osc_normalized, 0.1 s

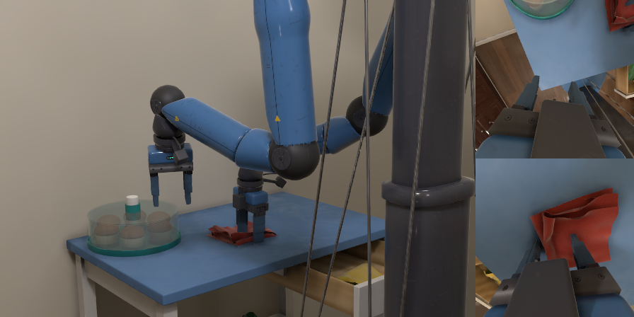R 464 5 834, 4 -1 -100, 100 0 4, 62. L 359 290 1002, 16 -8 -98, -42 -91 0, 60. Base. Camera -984 1012 1401, 81 -55 -20, -56 -83 -3

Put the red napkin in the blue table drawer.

[0.000, 0.000, 0.000, 0.000, 0.000, 0.000, -0.33, 0.000, 0.000, 0.000, 0.000, 0.000, 0.000, -0.28, 0.000, 0.000, 0.000]
